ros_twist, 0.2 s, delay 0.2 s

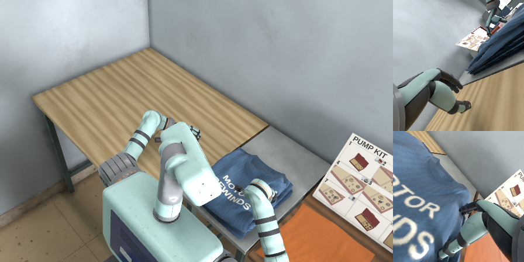R 489 -35 58, 1 0 -100, 100 1 1, 81, tips 13 -11 103, 18 90 104, 4 89 105. L 516 384 62, 37 -37 -85, -60 60 -53, 30, tips 13 -18 105, 18 -60 105, 4 -61 105. Base. Camera -264 -387 1174, 52 50 -69, 73 -69 5

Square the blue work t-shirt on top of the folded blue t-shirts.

right_twist: {linear: {x: -0.003, y: -0.004, z: -0.008}, angular: {x: 0.00, y: 0.00, z: 0.00}}
right_gripper: {position: 0.072}
right_thumb: {thumb_x: 0.004, thumb_y: 0.022, thumb_z: 0.009}
right_index: {index_x: 0.000, index_y: 0.000, index_z: 0.000}
right_middle: {middle_x: 0.000, middle_y: 0.000, middle_z: 0.000}
left_twist: {linear: {x: 0.000, y: 0.000, z: 0.000}, angular: {x: 0.00, y: 0.00, z: 0.00}}
left_gripper: {position: 0.030}
left_thumb: {thumb_x: 0.000, thumb_y: 0.000, thumb_z: 0.000}
left_index: {index_x: 0.000, index_y: 0.000, index_z: 0.000}
left_middle: {middle_x: 0.000, middle_y: 0.000, middle_z: 0.000}
cmd_vel: {linear: {x: 0.000, y: 0.000}, angular: {z: 0.00}}
